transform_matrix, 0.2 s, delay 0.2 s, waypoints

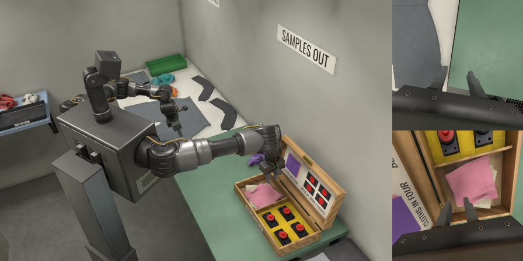R 580 -410 106, 1 0 -100, -86 50 -1, 28. L 598 185 147, 25 0 -97, -55 -82 -14, 46. Base. Camera -523 -954 1376, 59 53 -61, 61 -79 -9
right matrix: -0.504 -0.864 0.009 0.580 -0.864 0.504 -0.003 -0.410 -0.002 -0.009 -1.000 0.106; gripper: 0.028
left matrix: 0.793 -0.554 0.252 0.598 -0.572 -0.820 -0.001 0.185 0.208 -0.144 -0.968 0.147; gripper: 0.046
base: 0.000 0.000 0.000

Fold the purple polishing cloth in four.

right matrix: -0.504 -0.863 0.022 0.579 -0.864 0.504 -0.014 -0.406 0.001 -0.026 -1.000 0.117
left matrix: 0.794 -0.554 0.252 0.598 -0.572 -0.820 -0.001 0.185 0.208 -0.144 -0.968 0.147
